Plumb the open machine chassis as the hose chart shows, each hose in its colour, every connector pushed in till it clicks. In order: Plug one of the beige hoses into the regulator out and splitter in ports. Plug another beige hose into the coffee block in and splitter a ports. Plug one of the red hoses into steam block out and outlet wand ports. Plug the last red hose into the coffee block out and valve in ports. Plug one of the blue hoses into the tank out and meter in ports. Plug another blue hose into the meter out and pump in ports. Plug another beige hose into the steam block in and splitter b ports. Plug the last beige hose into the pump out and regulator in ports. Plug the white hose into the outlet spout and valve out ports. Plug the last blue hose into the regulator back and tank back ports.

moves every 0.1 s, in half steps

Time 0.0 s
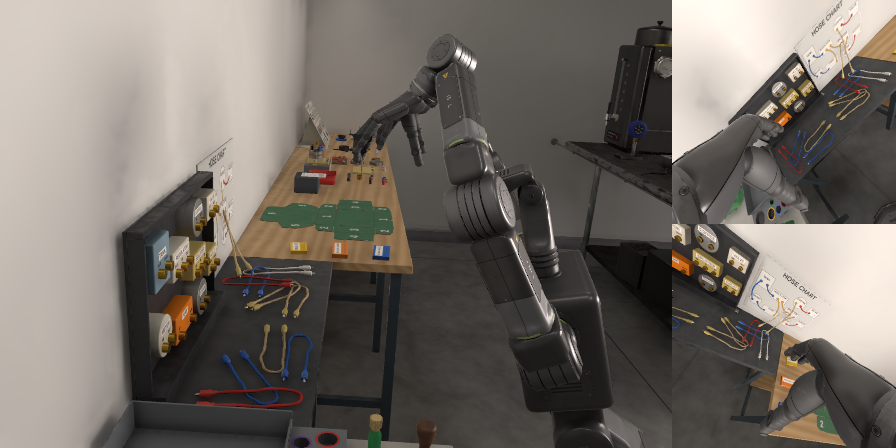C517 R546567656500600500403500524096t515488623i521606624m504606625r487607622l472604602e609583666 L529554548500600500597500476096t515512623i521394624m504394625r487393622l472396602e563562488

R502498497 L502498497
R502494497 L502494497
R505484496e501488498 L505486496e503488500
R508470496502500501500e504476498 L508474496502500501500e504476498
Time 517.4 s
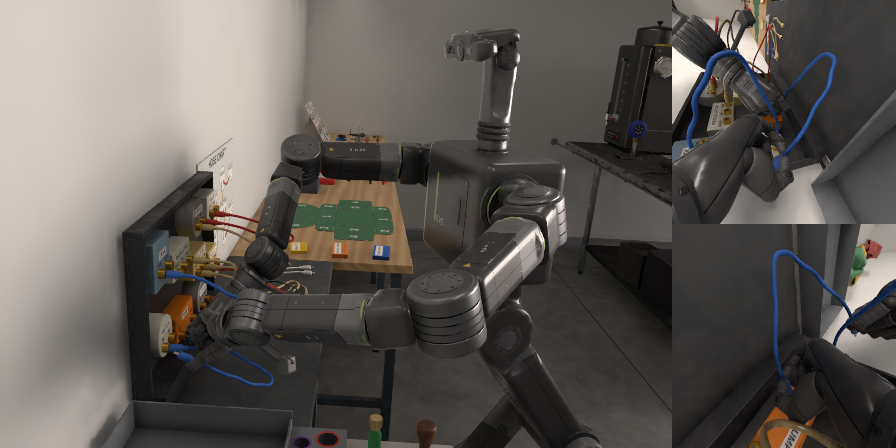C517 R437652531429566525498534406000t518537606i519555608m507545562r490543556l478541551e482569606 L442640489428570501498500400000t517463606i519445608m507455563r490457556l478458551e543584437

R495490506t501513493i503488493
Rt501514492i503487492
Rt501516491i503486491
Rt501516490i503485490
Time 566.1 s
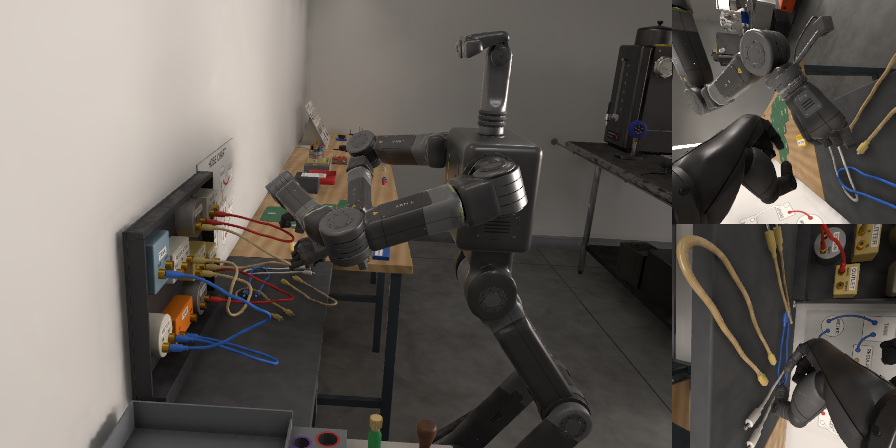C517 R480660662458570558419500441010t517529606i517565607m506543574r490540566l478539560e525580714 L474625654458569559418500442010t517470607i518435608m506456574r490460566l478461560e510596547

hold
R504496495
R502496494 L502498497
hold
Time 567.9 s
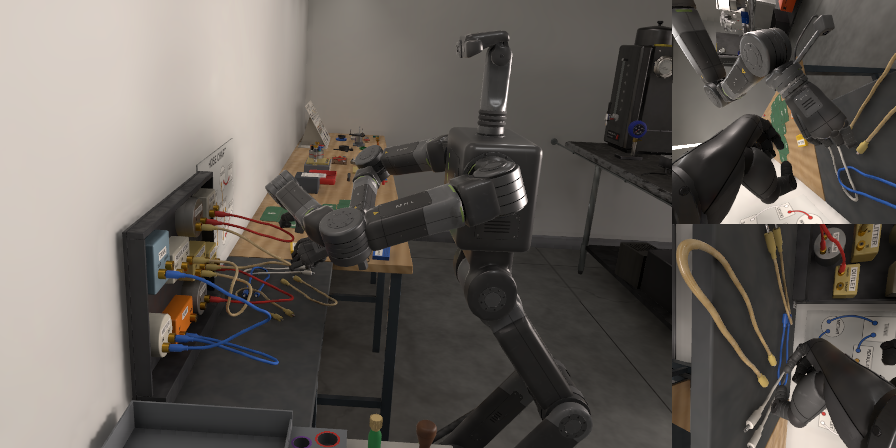C517 R480661662458570558419500441010t517529606i517565607m506543574r490540566l478539560e533592719 L474625654458569559418500442010t517470607i518435608m506456574r490460566l478461560e510596547

R496544505499492502500
R499538502500492500500
R500530500500494500500
R501522498
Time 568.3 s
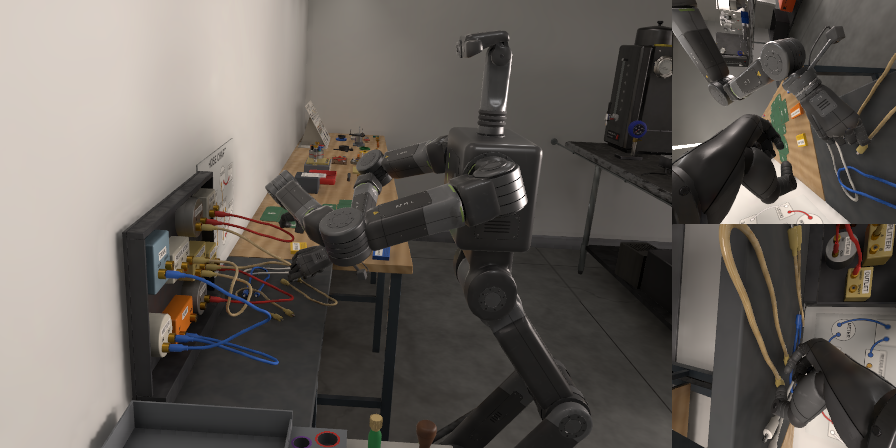C517 R479669663455569556422500437010t517529606i517565607m506543574r490540566l478539560e534596719 L474625654458569559418500442010t517470607i518435608m506456574r490460566l478461560e510596547

R502516497500498500500
R502510497
R503506500
R503506500500500500500
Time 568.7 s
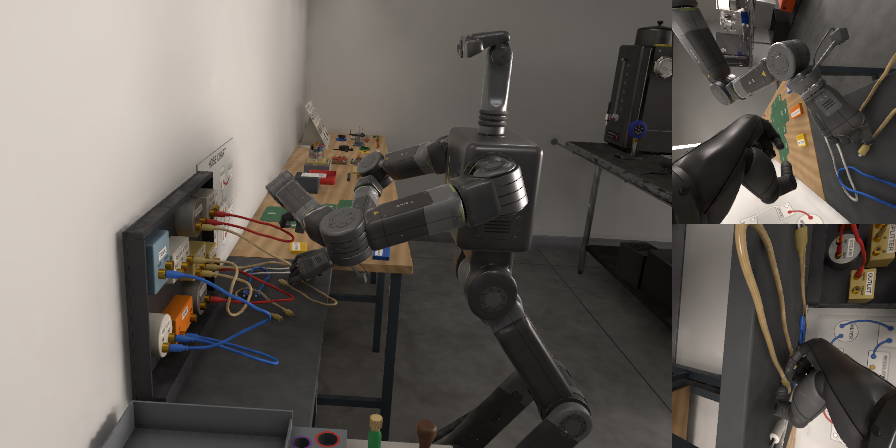C517 R479671663454569555423500436010t516529606i518565607m506543574r490540566l478539560e535597718 L474625654458569559418500442010t517470607i518435608m506456574r490460566l478461560e510596547

Ri500499501
Rt502500501
hold
Rt501505501i500496501
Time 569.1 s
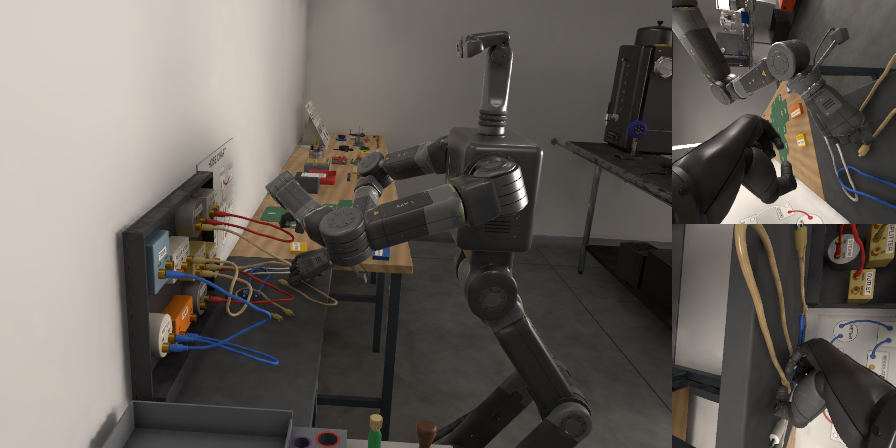C517 R479671662453569555423499436009t516529606i518564607m506543574r490540566l478539560e535597718 L474625654458569559418500442010t517470607i518435608m506456574r490460566l478461560e510596547

hold
Rt501504500i500495500
Rt501502500i501495500
Ri501495500
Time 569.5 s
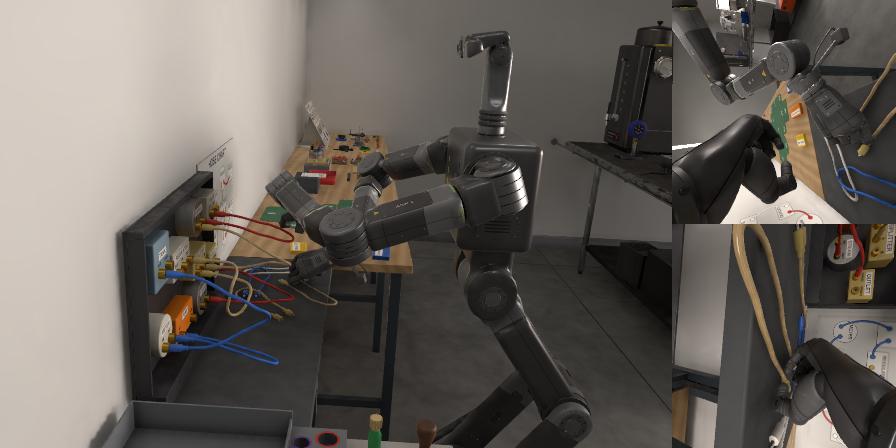C517 R478671662453569555423499436003t517534606i518562608m506543574r490540566l478539560e534597718 L474625654458569559418500442010t517470607i518435608m506456574r490460566l478461560e510596547

Rt501502500i501495500
Rt501502500i501495500
Rt501502500i501495500
Rt501502500
Rt500502500i500495500
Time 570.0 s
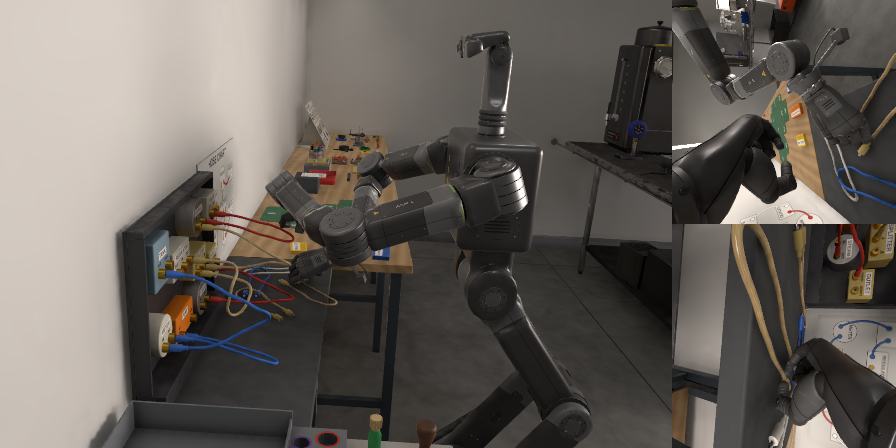C517 R478671662453569555423499436000t517536606i519558608m506543574r490540566l478539560e534597718 L474625654458569559418500442010t517470607i518435608m506456574r490460566l478461560e510596547

Rt501500499i500498499
Rt501506496i501493496m500500498r500500498l501500498
Rt502512493i502488493m500500497r500500497
Rt503514492i503486492m500500497r500500497l501500497
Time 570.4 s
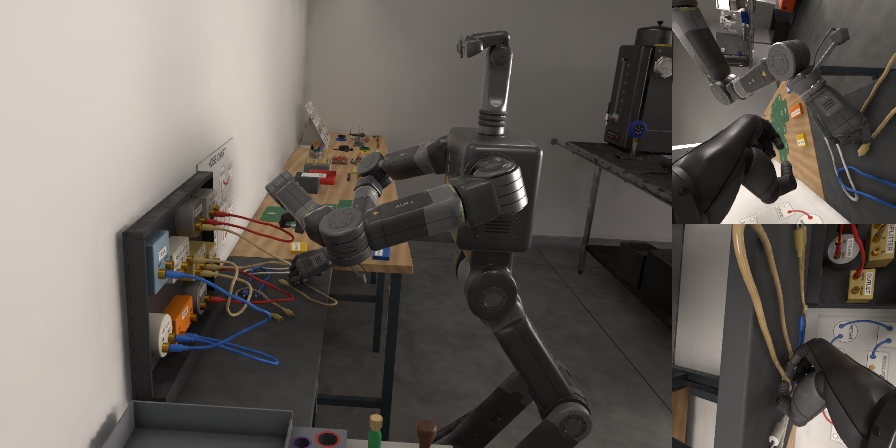C517 R478671662453569555423499436000t517537605i519557607m506543572r490540564l479539558e534597718 L474625654458569559418500442010t517470607i518435608m506456574r490460566l478461560e510596547

R512496504501502498500t502513492m500500497r500500497
R521478508501506498500m500500497r500500497l501500497
R529468514501514498500t502513492i503486492m500500497r500500497 L503506500
R538470516500526500500t501509495i502490495m500500497r500500497l500500498 L504524501
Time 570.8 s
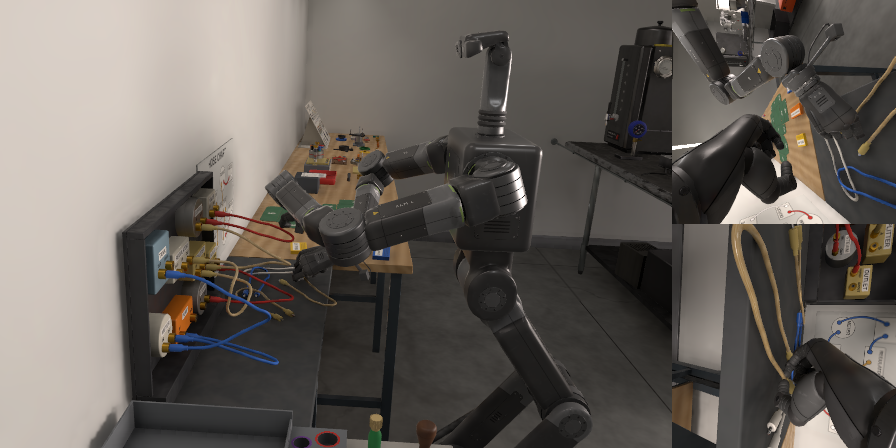C517 R482668664457570557420500440000t518538605i519555607m506543568r490540561l479539555e536596720 L474625654458569559418500442010t517470607i518435608m506456574r490460566l478461560e510597547

R544482518500534500500t500505498i501495498m500500497r500501497l500500498 L505546504500496500500
R546488519501536498500i501494497m500500497l500501498e498516489 L505564506501490498500e510528503
R545492521503536500500t501508496i501492496m500500497r500501498e497516488 L506576509501486498500
R547494520503536500500t501510495i502490495m500501498l500501499e500520490 L506584509500482500500
